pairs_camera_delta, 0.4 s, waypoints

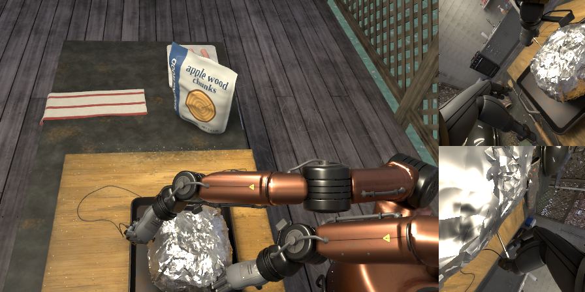R -216 211 1050, -67 13 73, -34 82 -46, 12, tips 13 22 105, 13 57 106, 6 37 62, -8 33 56. L 36 302 890, -9 69 72, 99 -3 15, 81, tips 13 10 103, 18 -89 104, 3 -89 105, -11 -90 102. Camera 1075, 9 -69 -72

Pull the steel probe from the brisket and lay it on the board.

R: position x=+0 y=+0 z=+0 rotation rx=+0.0 ry=-0.1 rz=+0.0 grip=-10 thumb thumb_x=+0 thumb_y=+7 thumb_z=+0 index index_x=+1 index_y=-7 index_z=+0 middle middle_x=+0 middle_y=+0 middle_z=-1 ring ring_x=+0 ring_y=+0 ring_z=+0 | L: position x=+0 y=+0 z=+0
